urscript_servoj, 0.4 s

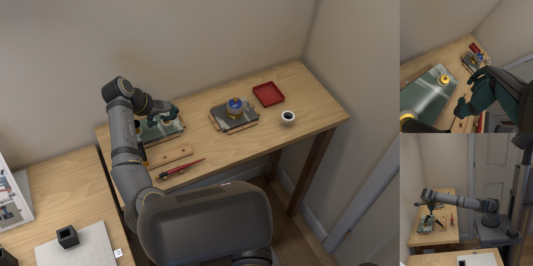R joints -66 62 -93 75 27 92 75, 496 53 78, -1 0 -100, -3 -100 0, 22, tips 13 15 90, 14 63 92, 5 37 63. Torso joints 349. Base. Camera -182 220 941, 55 -23 -80, -41 -91 -2
servoj([-1.1437, 1.0735, -1.6278, 1.3041, 0.4653, 1.6074, 1.3111])
rq_move(185)
set_thumb([0.013, 0.015, 0.090])
set_index([0.014, 0.063, 0.092])
set_middle([0.005, 0.037, 0.063])
set_torso([0.349])
set_base([0.000, 0.000, 0.0000])

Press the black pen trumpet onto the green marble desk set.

servoj([-1.4384, 1.0868, -1.6893, 1.4546, 0.4420, 1.7263, 1.4348])
rq_move(184)
set_base([0.000, 0.000, -0.0001])
